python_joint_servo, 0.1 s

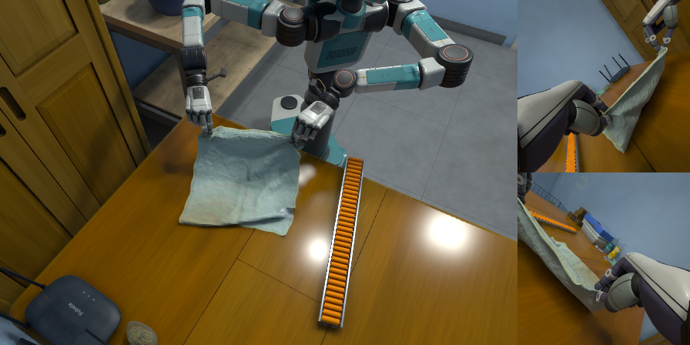R joints 94 136 -87 126 95 -27 -5, 329 -548 900, 37 -7 -92, 92 -10 38, 0, tips 15 38 123, 24 52 120, 7 53 124, -8 29 64, -17 31 56. L joints 105 3 -97 109 28 -48 78, 442 -295 900, 25 -41 -87, -45 75 -48, 0, tips 18 -46 122, 24 -58 122, 6 -50 123, -8 -29 64, -17 -31 56. Torso joints 239. Camera 1126 -614 1791, -55 16 -82, 27 96 0
right.servo_j([1.646, 2.368, -1.527, 2.204, 1.665, -0.466, -0.088])
right.gripper.move(0.000)
right.move_thumb(0.015, 0.038, 0.123)
right.move_index(0.024, 0.052, 0.120)
right.move_middle(0.007, 0.053, 0.124)
right.move_ring(-0.008, 0.029, 0.064)
right.move_little(-0.017, 0.031, 0.056)
left.servo_j([1.833, 0.045, -1.689, 1.907, 0.482, -0.843, 1.365])
left.gripper.move(0.000)
left.move_thumb(0.018, -0.046, 0.122)
left.move_index(0.024, -0.058, 0.122)
left.move_middle(0.006, -0.050, 0.123)
left.move_ring(-0.008, -0.029, 0.064)
left.move_little(-0.017, -0.031, 0.056)
torso.move(0.239)

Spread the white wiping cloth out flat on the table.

right.servo_j([1.675, 2.413, -1.577, 2.215, 1.799, -0.557, -0.307])
right.move_thumb(0.021, 0.078, 0.099)
right.move_index(0.019, 0.033, 0.111)
right.move_middle(0.004, 0.032, 0.111)
right.move_ring(-0.008, 0.029, 0.063)
right.move_little(-0.017, 0.031, 0.057)
left.servo_j([1.817, 0.047, -1.718, 1.980, 0.497, -0.898, 1.377])
left.move_thumb(0.021, -0.079, 0.100)
left.move_index(0.021, -0.041, 0.116)
left.move_middle(0.004, -0.030, 0.111)
left.move_ring(-0.008, -0.028, 0.064)
left.move_little(-0.016, -0.031, 0.057)
